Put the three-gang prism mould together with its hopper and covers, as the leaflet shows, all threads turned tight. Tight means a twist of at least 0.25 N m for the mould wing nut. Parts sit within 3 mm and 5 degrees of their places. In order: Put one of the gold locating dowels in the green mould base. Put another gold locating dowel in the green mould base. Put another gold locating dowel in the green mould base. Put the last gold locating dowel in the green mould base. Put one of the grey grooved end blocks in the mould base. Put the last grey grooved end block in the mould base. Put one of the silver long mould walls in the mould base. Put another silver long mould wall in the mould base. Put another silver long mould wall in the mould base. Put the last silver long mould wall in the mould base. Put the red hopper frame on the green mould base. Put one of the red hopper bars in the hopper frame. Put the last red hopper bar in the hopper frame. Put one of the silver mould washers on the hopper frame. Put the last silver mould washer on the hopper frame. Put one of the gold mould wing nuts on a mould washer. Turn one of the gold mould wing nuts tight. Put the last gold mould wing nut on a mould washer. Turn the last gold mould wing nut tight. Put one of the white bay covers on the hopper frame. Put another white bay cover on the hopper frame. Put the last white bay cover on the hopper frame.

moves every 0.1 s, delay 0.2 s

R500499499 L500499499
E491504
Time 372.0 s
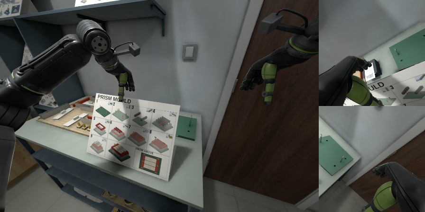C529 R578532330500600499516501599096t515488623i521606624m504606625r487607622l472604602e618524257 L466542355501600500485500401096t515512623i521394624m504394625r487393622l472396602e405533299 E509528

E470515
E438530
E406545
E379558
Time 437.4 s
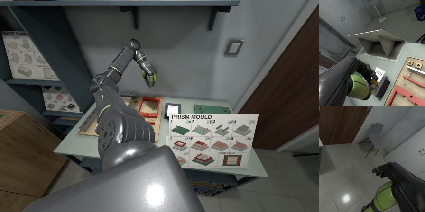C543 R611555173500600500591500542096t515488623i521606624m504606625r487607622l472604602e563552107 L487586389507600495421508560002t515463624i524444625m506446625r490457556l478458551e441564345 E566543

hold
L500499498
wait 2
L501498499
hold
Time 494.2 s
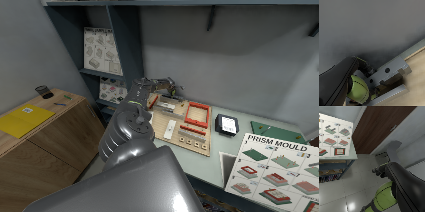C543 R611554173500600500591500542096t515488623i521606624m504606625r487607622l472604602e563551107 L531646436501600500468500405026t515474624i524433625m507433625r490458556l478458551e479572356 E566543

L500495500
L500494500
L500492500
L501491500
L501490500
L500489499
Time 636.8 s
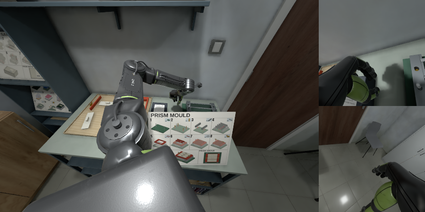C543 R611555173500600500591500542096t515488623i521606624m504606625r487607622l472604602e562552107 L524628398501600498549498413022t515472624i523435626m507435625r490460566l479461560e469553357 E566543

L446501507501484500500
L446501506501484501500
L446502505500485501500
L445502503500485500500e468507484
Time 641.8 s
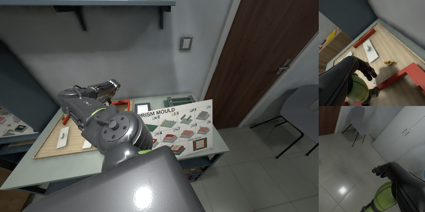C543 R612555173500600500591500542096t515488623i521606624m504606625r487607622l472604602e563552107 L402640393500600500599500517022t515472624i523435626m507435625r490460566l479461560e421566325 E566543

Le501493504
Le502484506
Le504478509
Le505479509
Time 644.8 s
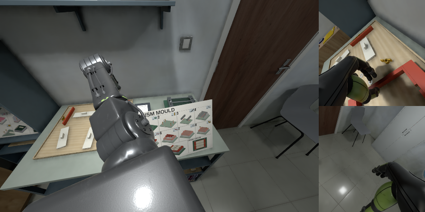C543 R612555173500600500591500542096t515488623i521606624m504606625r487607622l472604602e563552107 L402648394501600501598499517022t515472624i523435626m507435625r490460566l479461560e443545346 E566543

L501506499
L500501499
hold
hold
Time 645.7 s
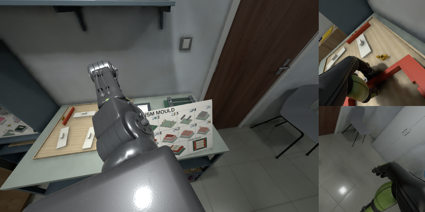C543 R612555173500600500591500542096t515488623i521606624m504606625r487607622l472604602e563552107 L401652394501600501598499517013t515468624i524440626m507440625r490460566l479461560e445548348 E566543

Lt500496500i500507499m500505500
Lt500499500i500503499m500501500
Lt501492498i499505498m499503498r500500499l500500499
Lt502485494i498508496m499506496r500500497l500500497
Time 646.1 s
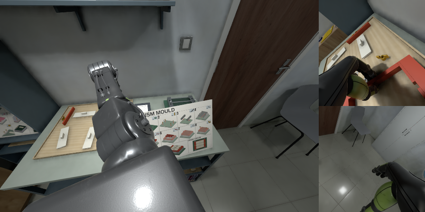C543 R612555173500600500591500542096t515488623i521606624m504606625r487607622l472604602e563552107 L401652394501600501598499517007t515466625i524444626m507443626r490460566l479461560e445548348 E566543

Lt502480492i497511495m499509495l501500497
L502498500500500501500r500500497
L503491500500500503500i498512496m500509496r500500497l501499497
L504482499499499506500r500500497
L505476499499499508500r500500497l500500498
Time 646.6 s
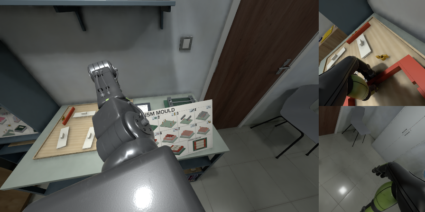C543 R612555173500600500591500542096t515488623i521606624m504606625r487607622l472604602e563552107 L402652394500600500598500517005t515463624i523444625m506444625r490460563l479461557e445548348 E566543

L506475500499500508500r500500497l500500498
L508475501499500508500
L510476501499500509500
L511477501499500508500i497510496r499499498l500499498
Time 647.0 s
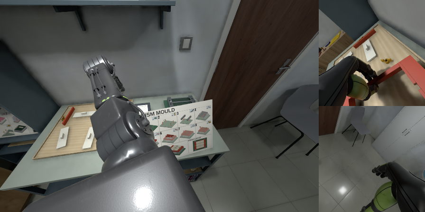C543 R612555173500600500591500542096t515488623i521606624m504606625r487607622l472604602e563552107 L404643394488599499598512518005t515465624i525445626m507445625r491460559l479460553e443543346 E566543

L512479501498500508500
L513479502498500508500
L514480502499500508500t502479492m499506497r500498499l500499499
L515481501499500508500
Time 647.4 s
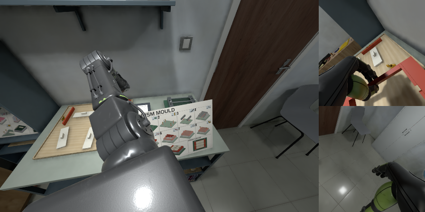C543 R612555173500600500591500542096t515488623i521606624m504606625r487607622l472604602e563552107 L408633395474596496595527517005t515466624i524446625m507445624r490459557l479459551e444540346 E566543

L516482501499500508500
L517483502499500508500
L518484502499500507500
L514482501499500505500
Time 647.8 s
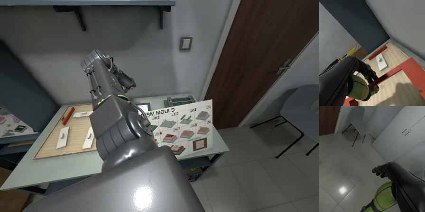C543 R612555173500600500591500542096t515488623i521606624m504606625r487607622l472604602e563552107 L414625396461592494591539516006t515467625i524446625m507445624r490458556l478459551e445541347 E566543

L508478500i498508497m499506498r500499500
L503476500500499501500
L502478500500500500500
L507479505500504499500
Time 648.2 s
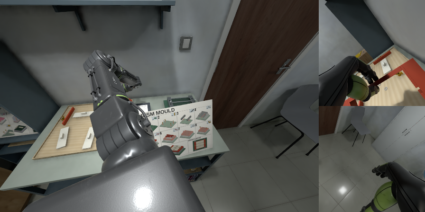C543 R612555172500600500591500542096t515488623i521606624m504606625r487607622l472604602e563552106 L418618396455589493588545516007t515468625i524446625m506445624r490457556l478459551e445539346 E566543

L512477512500509498500
L519474518500513498500
L523469520500517499500
L525467518500518499500
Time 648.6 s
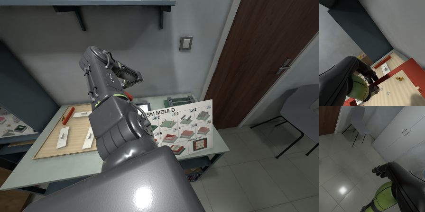C543 R612555172500600500591500542096t515488623i521606624m504606625r487607622l472604602e563552107 L423609402455589498589545505008t515468625i524446625m506445624r490457556l478459551e444535345 E566543

L526467514501519498500
L528469508500519498500
L528470501500519499500t502476491i498507497m500504498
L530473492500519499500
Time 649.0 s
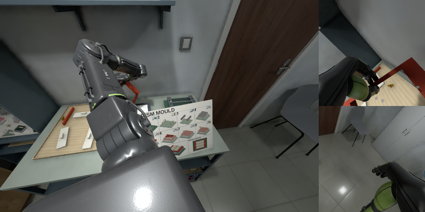C543 R612555172500600500591500542096t515488623i521606624m504606625r487607622l472604602e563552106 L432598408456589509587545483007t515468625i524446625m506446624r490457556l478459551e442528341 E566543

L531475483500519498500
L531479477499518498500
L528485476499516499500
L519500483499511499500
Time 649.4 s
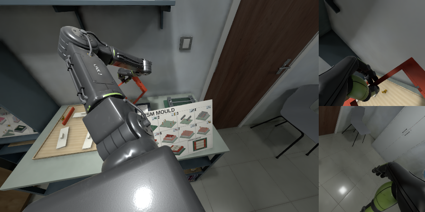C543 R612555172500600500591500542096t515488623i521606624m504606625r487607622l472604602e563552107 L445588405460589522579546458008t515468625i523446625m506445624r490457556l478459551e438519334 E566543

L509511492499505498500
L503510498
hold
L501497499499500498500
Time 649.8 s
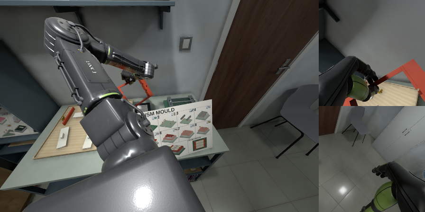C543 R611555173500600500591500542096t515488623i521606624m504606625r487607622l472604602e563552107 L452589399464589527572545447008t514468625i523446625m507445624r490457556l478459551e437518333 E566543

hold
hold
hold
hold
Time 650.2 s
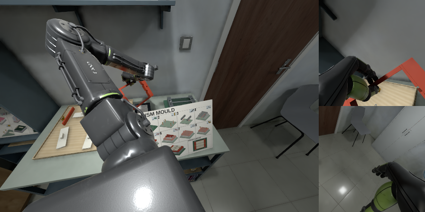C543 R612555173500600500591500542096t515488623i521606624m504606625r487607622l472604602e563552107 L452590399464590527572544447008t515468625i523446625m506445624r490457556l478459551e437518333 E566543

B503499500
B511497500
B522494500
B534491500
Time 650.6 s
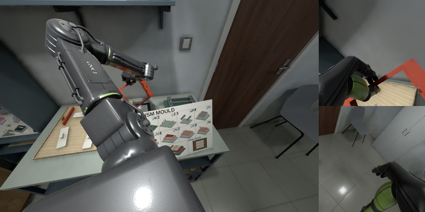C543 R612554173500600500591500542096t515488623i521606624m504606625r487607622l472604602e564552107 L452590400465590527573544447008t515468625i523446625m506445624r490457556l478459551e439518333 E566543

L508496499t502476491i499507498 B544489499
B551487499
B556486499
B558485500
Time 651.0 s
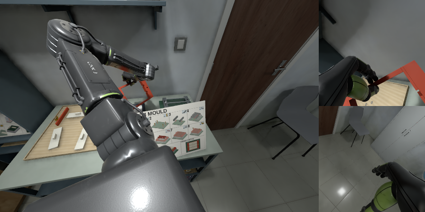C543 R613555173500600500591500541096t515488623i521606624m504606625r487607622l472604602e564551107 L453590400464590527572544447008t514468625i524446625m507444624r490457556l478459551e438518333 E566543

B557485500
B554486500
B550487499
B542489499
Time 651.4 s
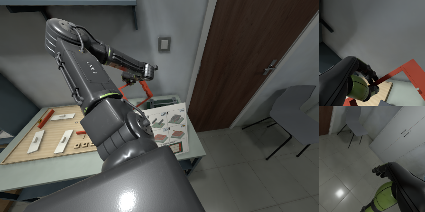C543 R611555173500600500591500542096t515488623i521606624m504606625r487607622l472604602e565552107 L452590399464590527572544447008t515468625i524446625m507444624r490457556l478459551e439518333 E566543

B533492500
B522495500
B510497500
hold
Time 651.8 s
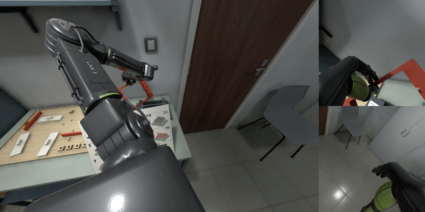C543 R611555172499600500591501542096t515488623i521606624m504606625r487607622l472604602e560552106 L451590399464589526572545447008t515468625i524446625m507445624r490457556l478459551e435518332 E566543

hold
hold
hold
hold
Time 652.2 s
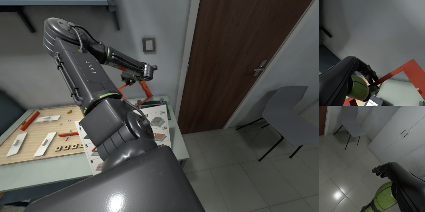C543 R611555173500600500591500542096t515488623i521606624m504606625r487607622l472604602e563552107 L452590399465590527573544448008t515468625i524446625m507444624r490457556l478459551e438518333 E566543

hold
Lt503475491m499505499
hold
hold
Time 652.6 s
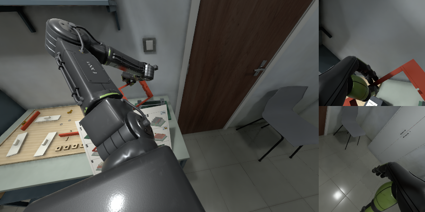C543 R612555173500600500591500542096t515488623i521606624m504606625r487607622l472604602e562552107 L452590399464590527572544447008t515468625i524446625m507444624r490457556l478459551e437518332 E566543

L506496498499504499500
L512496499499508499500
L518496499499511499500
L522496499499514499500
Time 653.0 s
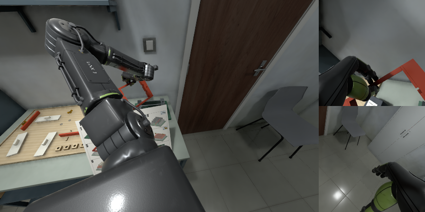C543 R612555173500600500591500542096t515488623i521606624m504606625r487607622l472604602e563552107 L454590400466590528569544443007t515468625i524446626m506445625r490457556l478459551e437518332 E566543

L523496499499516499500
L523497499500517499500
L524499500500517499500
L524499500499516499500
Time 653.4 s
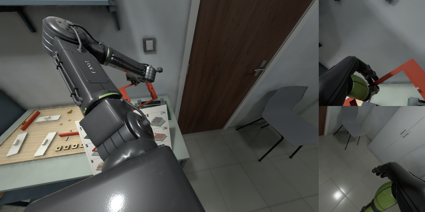C543 R612555173500600500591500542096t515488623i521606624m504606625r487607622l472604602e563552107 L463590400472590535556544430008t515468625i524446626m506445625r490457556l478459551e436517331 E566543

L524500500499516499500
L523501500499517499500
L523503499499517499500
L523505499499517499500
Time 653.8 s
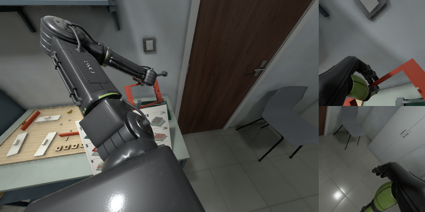C543 R611555173500600500591500542096t515488623i521606624m504606625r487607622l472604602e563552107 L474592401482589541537545419007t515468625i524446626m506445625r490457556l478459551e436517331 E566543

L522511500499515499500
L518514500499513500500
L512516499499508500500
L505514499499504500500
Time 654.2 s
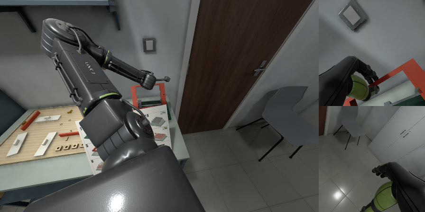C543 R611555173500600500591500542096t515488623i521606624m504606625r487607622l472604602e563552107 L483596402493589544517545412008t515468625i524446626m506445625r490457556l478459551e436520333 E566543

L501507498t501475490m500504498
hold
hold
L501496498
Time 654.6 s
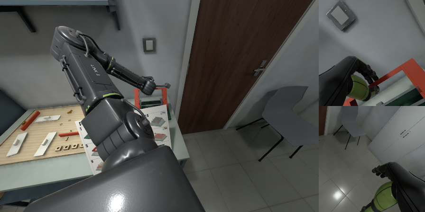C543 R611555173500600500591500542096t515488623i521606624m504606625r487607622l472604602e562552107 L485602402495589545511545411008t515468625i524445626m506445625r490457556l478459551e437522335 E566543

L501498499498499500500
L499505501495498498500
L497513502492498497500e504502503
L497515503492498497500e506503505
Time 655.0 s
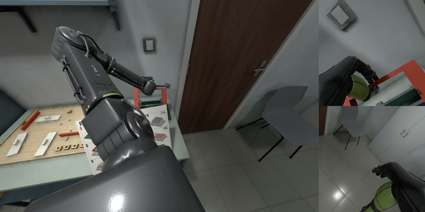C543 R611555173500600500591500542096t515488623i521606624m504606625r487607622l472604602e563552107 L486603403495590544512544411007t514467625i524445626m506444625r490457556l478459551e437523336 E566543

L498514503493498497500
L499510504492499498500
L498508506490500499500
L497509511487500499500
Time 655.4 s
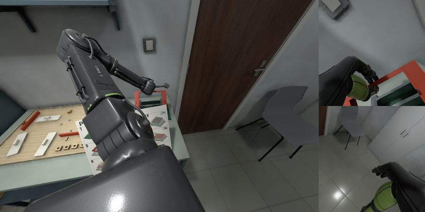C543 R611555173500600500591500542096t515488623i521606624m504606625r487607622l472604602e563552107 L485612405498594533517533407008t514467625i524445626m506444625r490457556l478459551e439525338 E566543

L497512514483500498500
L498512514482500497500
L499510512483501497500
L499506508485501498500
